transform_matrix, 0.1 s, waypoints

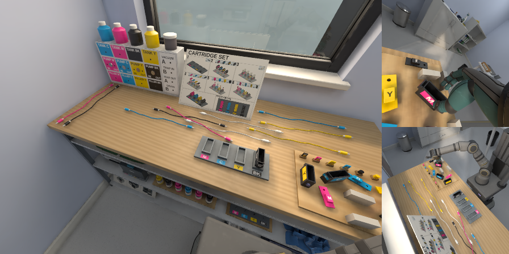R 365 -357 79, 0 1 -100, -74 -67 0, 36, tips 13 15 104, 20 64 105, 5 64 105. Base. Camera 15 186 552, 65 25 -72, 36 -93 0
matrix: 0.669 -0.743 0.000 0.365 -0.743 -0.669 0.007 -0.357 -0.005 -0.005 -1.000 0.079; gripper: 0.036; thumb: 0.013 0.015 0.104; index: 0.020 0.064 0.105; middle: 0.005 0.064 0.105
base: 0.000 0.000 0.000

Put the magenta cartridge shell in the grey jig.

matrix: 0.673 -0.740 0.003 0.365 -0.740 -0.673 -0.001 -0.361 0.002 -0.002 -1.000 0.075; gripper: 0.037
